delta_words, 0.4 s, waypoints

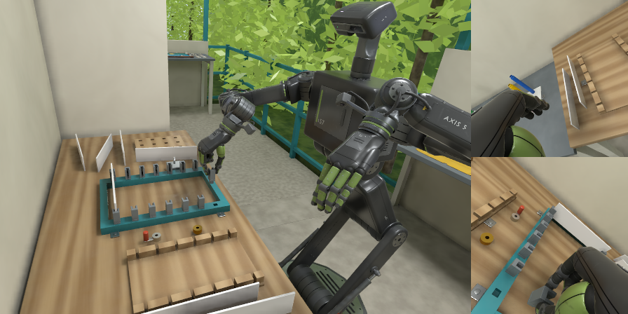R -48 470 866, 1 100 1, -92 2 -39, 6, tips 15 31 125, 16 59 126, 7 45 65, -10 42 58, -22 41 52. L 232 328 537, 0 100 0, 80 0 60, 96, tips 15 12 123, 21 -106 124, 4 -106 125, -13 -107 122, -28 -104 102. Base. Camera 1434, 3 43 90, 100 -7 0

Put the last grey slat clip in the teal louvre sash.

R right 18 down 29 near 44 tipaway 0 close 6t501511497i502490497m500500500r500500500l501499501 L right 0 B500500500
